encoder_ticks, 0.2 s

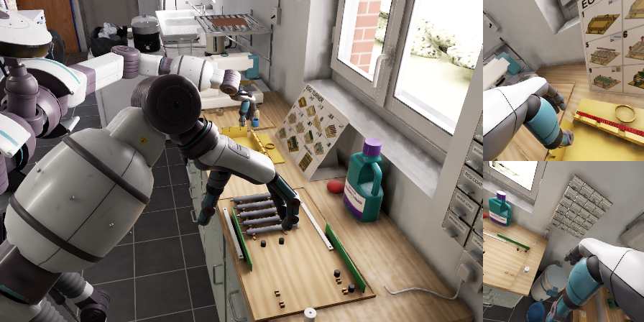R joints 98 72 -46 112 78 -94 34, 621 -423 480, 0 0 -100, 100 0 0, 119, tips 21 -14 152, 30 130 154, 6 130 155. L joints 91 77 -85 83 51 -66 76, 694 745 107, 0 0 -100, -52 -85 0, 51, tips 22 -22 153, 29 -93 154, 6 -95 154. Torso joints 521. Base. Camera 587 -963 922, 4 85 -52, 100 -4 1
3161,2873,1527,3317,2939,978,2431,119,21,-14,152,30,130,154,6,130,155,3079,2921,1084,2993,2627,1295,2916,51,22,-22,153,29,-93,154,6,-95,154,521,0,0,2048

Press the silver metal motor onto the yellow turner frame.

3161,2872,1527,3317,2939,978,2431,119,21,-13,152,30,130,154,6,130,155,3063,2954,1095,2969,2644,1324,2886,53,21,-21,153,30,-95,155,6,-95,154,521,0,0,2048
